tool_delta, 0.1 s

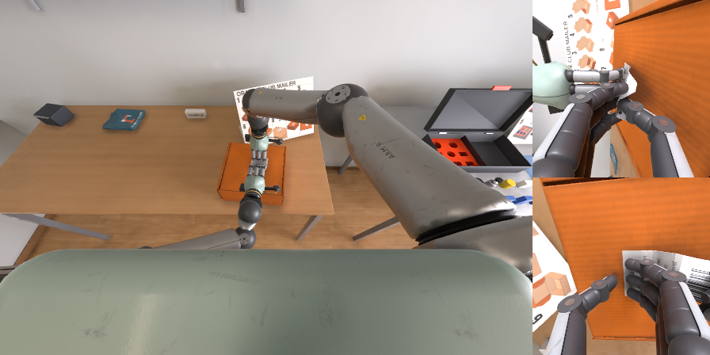R -28 664 499, 0 100 6, -9 6 -99, 10, tips 0 -14 144, 23 14 146, 0 14 146, -23 14 146. L -35 639 399, 8 38 92, -4 93 -37, 0, tips 0 5 144, 23 0 144, 0 -8 147, -23 -2 146. Base. Head 0 60. Camera 1623, 0 87 49, 100 0 0

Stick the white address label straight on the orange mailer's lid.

R500500502500500500503t500498501i500500500m500500500r500501500 L500500500t500493497i500499500m500516492r500500500
